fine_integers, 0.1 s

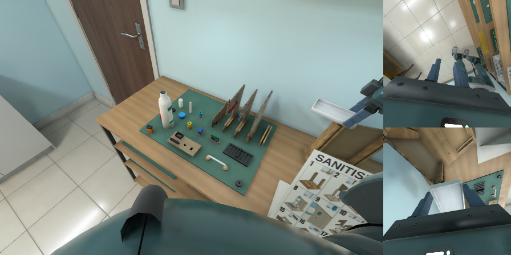R 373 -596 264, 14 10 -98, -57 82 0, 73. L 308 350 415, 0 0 -100, 0 -100 0, 31. Base. Head -12 48. Camera 106 -16 634, 65 -14 -74, -21 -98 0
37283,-59649,26383,-8881,28366,789,7323,30796,35005,41537,-31373,-13,-7,3064,0,0,0,-2086,8394

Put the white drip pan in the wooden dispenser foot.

32599,-61524,25283,-9378,28215,833,6960,30810,35014,41545,-31370,-11,-13,3065,6,5,0,-2089,8389
